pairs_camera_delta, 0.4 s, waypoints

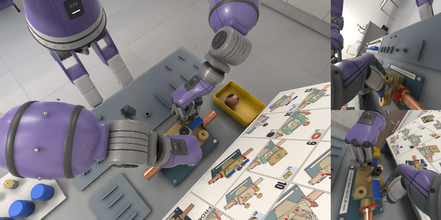R 41 119 509, 2 48 88, 98 -16 7, 12, tips 16 27 124, 15 65 126, 7 45 63, -10 43 56. L 62 24 560, 11 78 61, 97 -21 9, 10, tips 16 -31 124, 15 -66 125, 6 -45 63, -10 -43 56. Base. Camera 605, -2 -48 -88

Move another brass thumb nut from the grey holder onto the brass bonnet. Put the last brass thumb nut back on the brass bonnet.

R: position x=+0 y=+2 z=-1 rotation rx=+0.0 ry=-2.2 rz=-4.2 grip=+4 thumb thumb_x=+0 thumb_y=-3 thumb_z=+0 index index_x=+0 index_y=+3 index_z=+0 middle middle_x=+0 middle_y=+0 middle_z=+0 ring ring_x=+0 ring_y=-1 ring_z=+0 | L: position x=-2 y=-3 z=+4 rotation rx=+0.0 ry=-2.3 rz=-3.9 grip=+4 thumb thumb_x=+0 thumb_y=+3 thumb_z=+0 index index_x=+0 index_y=-3 index_z=+0 middle middle_x=+0 middle_y=+0 middle_z=+1 ring ring_x=+0 ring_y=+0 ring_z=+0 | base forward=-1 left=+0 turn_left=+0.0
